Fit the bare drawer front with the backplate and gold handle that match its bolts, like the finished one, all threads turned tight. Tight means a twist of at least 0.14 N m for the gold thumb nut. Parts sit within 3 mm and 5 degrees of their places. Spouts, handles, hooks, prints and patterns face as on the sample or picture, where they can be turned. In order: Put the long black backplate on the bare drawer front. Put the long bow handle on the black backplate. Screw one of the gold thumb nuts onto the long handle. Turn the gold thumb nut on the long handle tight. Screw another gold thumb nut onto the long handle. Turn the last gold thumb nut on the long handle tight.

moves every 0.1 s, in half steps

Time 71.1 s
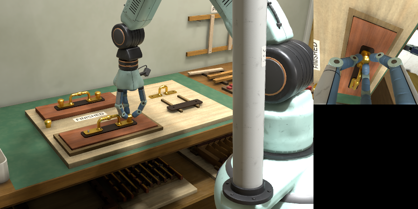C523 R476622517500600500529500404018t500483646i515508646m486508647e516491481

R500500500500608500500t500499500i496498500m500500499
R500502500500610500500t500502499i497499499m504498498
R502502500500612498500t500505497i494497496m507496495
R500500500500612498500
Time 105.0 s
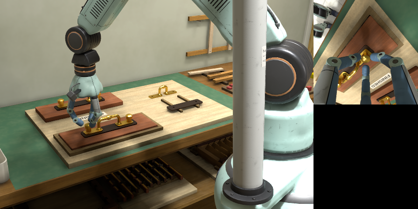C523 R447620498500600501423499564025t500480646i518510646m482511647e502496471

R500500500500388500500
R500500500500388500500
R500500500500390500500
R500500500500390500500
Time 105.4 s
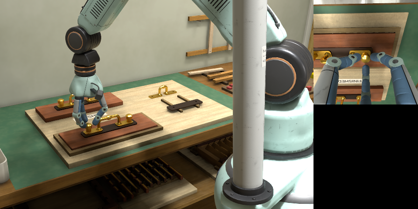C523 R447620498499600500401499485025t500480646i518510646m482511647e502496471

R500500500500390500500
R500500500500390498500
R500500500500388498500
R500500500500388500500
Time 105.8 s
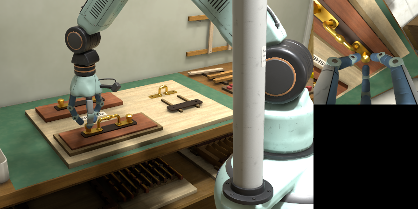C523 R447620498500600500444500417025t500480646i518510646m482511647e502496471

R500500500500390500500
R500500500500390500500
R500500500500388500500
R500500500500388500500
